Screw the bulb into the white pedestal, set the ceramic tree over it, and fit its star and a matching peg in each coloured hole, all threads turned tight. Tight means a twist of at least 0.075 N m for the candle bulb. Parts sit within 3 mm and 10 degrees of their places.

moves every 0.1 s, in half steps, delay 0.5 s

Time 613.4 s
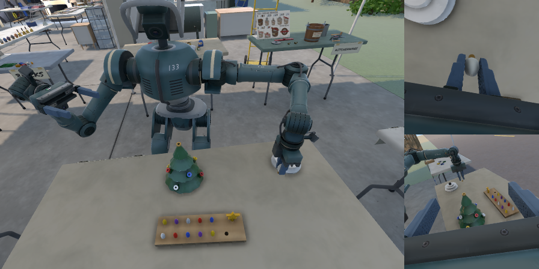C541 R406572373595513472472497404110e354632423 L570642362500600500509500400021e589578437

L515498517
hold
hold
hold
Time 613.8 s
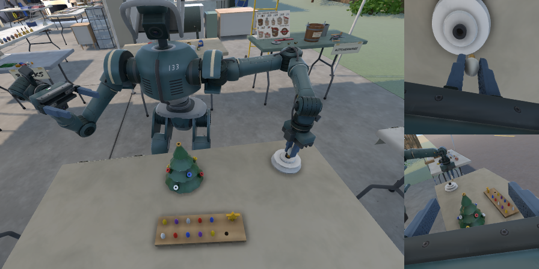C541 R406572373595513472472497404110e354632423 L584640380500600499535500406021e588571455

L499504502
L499510502498500499500
L499512504
L497510503
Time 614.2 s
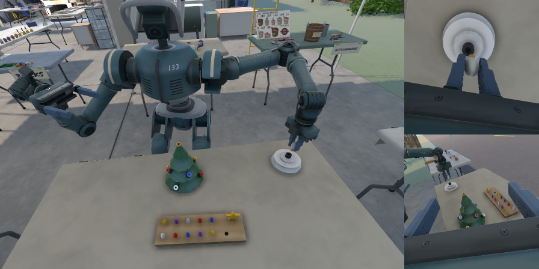C541 R406572373595513472472497404110e354632423 L587639384500600500540500408021e588571456

L497510503
L497512503
L498512506
L497510503
L500510500
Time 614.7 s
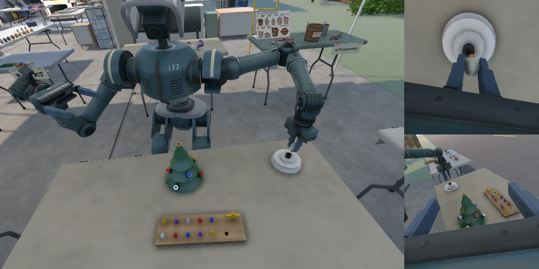C541 R406572373595513472472497404110e354632423 L587641384500600500540500408021e588570457

L500512500501500498500
L502512501
L500512500
L500510500
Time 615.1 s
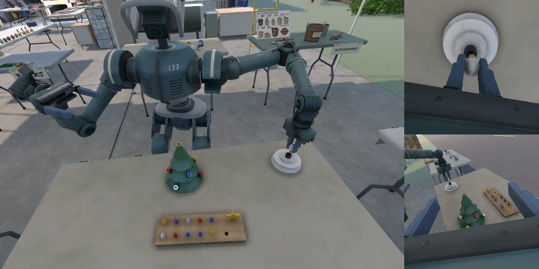C541 R406572373595513472472497404110e354632423 L586644385500600500540500408021e588570457

L498510499
L500510500
L501510498
L500500500
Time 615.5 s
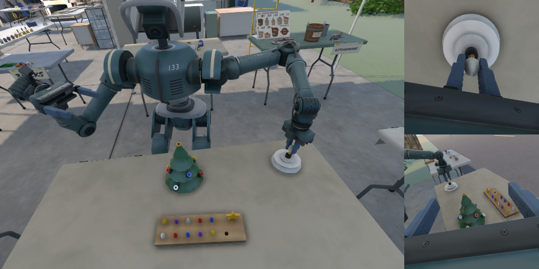C541 R406572373595513472472497404110e354632423 L586646385501600500540500408021e588570456

hold
hold
hold
hold
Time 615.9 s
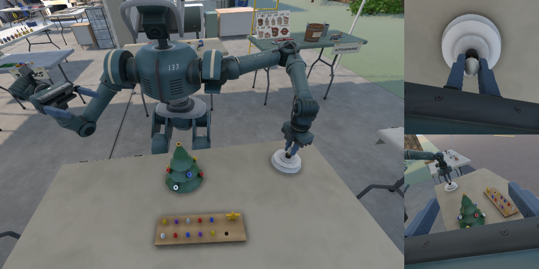C541 R406572373595513472472497404110e354632423 L586648385501600500540500408021e588570456

hold
L501502498500546500492
L501502498500592500500
L501502498500612500500
L501502498502612501500e502508501
L500502500502614501500
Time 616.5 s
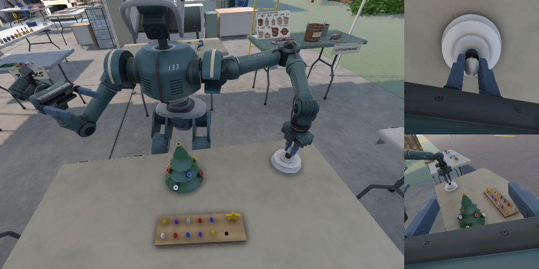C541 R406572373595513472472497404110e354632423 L586648385501600500540500408021e588570456

L500502500502614501500
L502502501501614498500
L503502500501614498500e500504500
L503502500503614500500
